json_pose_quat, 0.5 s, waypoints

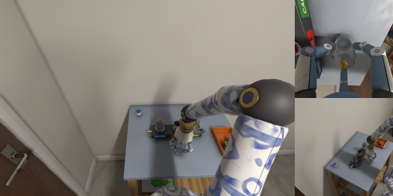R 424 -43 57, -1 0 -100, -90 43 1, 44, tips 0 -29 146, 26 16 146, -26 15 146. Base. Camera 25 148 749, 76 -2 -66, -3 -100 0
{"arm": {"position": [0.424, -0.043, 0.057], "rotation": [0.004, 0.536, -0.844, -0.003], "gripper": 0.044, "thumb": [0.000, -0.029, 0.146], "index": [0.026, 0.016, 0.146], "middle": [-0.026, 0.015, 0.146]}, "base": [0.000, 0.000, 0.000]}

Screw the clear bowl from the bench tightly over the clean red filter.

{"arm": {"position": [0.456, -0.043, 0.144], "rotation": [0.001, 0.618, -0.786, -0.004], "gripper": 0.029, "thumb": [0.000, -0.004, 0.134], "index": [-0.005, -0.005, 0.127], "middle": [0.005, -0.003, 0.128]}, "base": [0.000, 0.000, 0.001]}
